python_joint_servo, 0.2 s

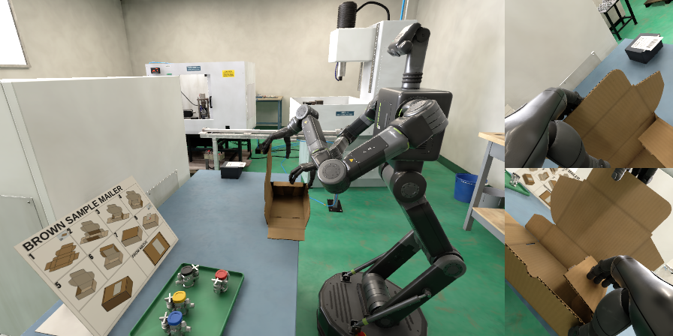R joints 28 47 -73 124 163 53 -107, 386 -86 878, 37 17 -91, 85 33 41, 78, tips 15 1 124, 21 93 126, 4 93 125, -12 94 122, -28 95 107. L joints 53 14 -49 109 21 -97 44, 496 8 1065, 14 -3 -99, -97 22 -14, 83, tips 15 2 124, 21 -96 125, 4 -96 125, -13 -97 122, -28 -97 106. Torso joints 377. Base. Camera 385 1133 1409, 18 -92 -34, -98 -19 -2
right.servo_j([0.481, 0.820, -1.274, 2.159, 2.846, 0.924, -1.867])
right.gripper.move(0.078)
right.move_thumb(0.015, 0.001, 0.124)
right.move_index(0.021, 0.093, 0.126)
right.move_middle(0.004, 0.093, 0.125)
right.move_ring(-0.012, 0.094, 0.122)
right.move_little(-0.028, 0.095, 0.107)
left.servo_j([0.925, 0.237, -0.851, 1.902, 0.373, -1.687, 0.771])
left.gripper.move(0.083)
left.move_thumb(0.015, 0.002, 0.124)
left.move_index(0.021, -0.096, 0.125)
left.move_middle(0.004, -0.096, 0.125)
left.move_ring(-0.013, -0.097, 0.122)
left.move_little(-0.028, -0.097, 0.106)
torso.move(0.377)
base.move(0.000, 0.000, 0.000)

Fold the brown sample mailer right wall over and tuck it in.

right.servo_j([0.485, 0.820, -1.277, 2.157, 2.860, 0.924, -1.873])
right.gripper.move(0.075)
right.move_thumb(0.015, 0.002, 0.124)
right.move_index(0.021, 0.091, 0.126)
right.move_middle(0.005, 0.092, 0.126)
right.move_little(-0.027, 0.095, 0.107)
left.servo_j([0.897, 0.242, -0.861, 2.018, 0.361, -1.776, 0.811])
left.gripper.move(0.084)
left.move_index(0.021, -0.096, 0.126)
